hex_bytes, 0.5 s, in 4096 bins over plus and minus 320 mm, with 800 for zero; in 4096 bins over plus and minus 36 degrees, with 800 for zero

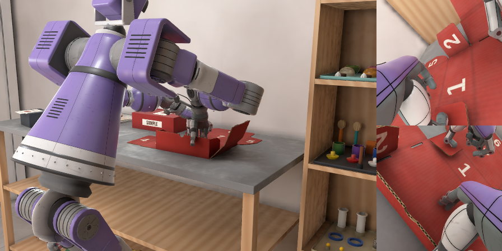R 33 396 1457, -8 93 -36, 24 37 90, 96, tips 15 -10 123, 24 106 124, 6 104 125, -10 40 66. L 61 409 1664, 28 96 7, -95 26 15, 29, tips 16 -17 107, 16 -77 108, 6 -43 74, -10 -40 66. Base. Camera 433, 0 21 98, 100 -1 0

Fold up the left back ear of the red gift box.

8008008008008008000008008008008008008008008008008008008008107F88377EC8077FCB157FB807809800800800800800800800800800800800800
